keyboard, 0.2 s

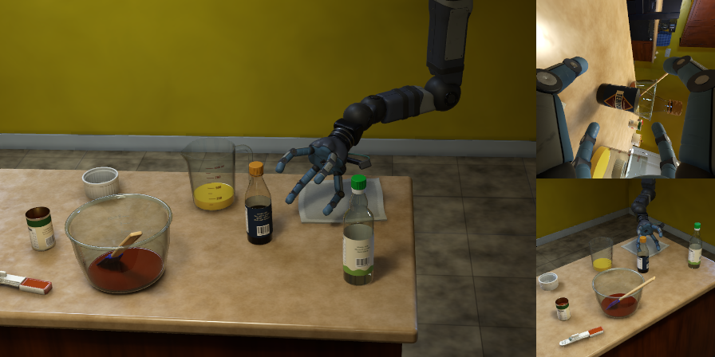R 38 983 1745, -55 32 -77, -71 -67 22, 125, tips 0 -71 147, 70 0 146, 0 70 147, -70 0 147. Camera 1998, -2 48 88, 100 4 0

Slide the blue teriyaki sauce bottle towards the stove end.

> a25 f1 w19
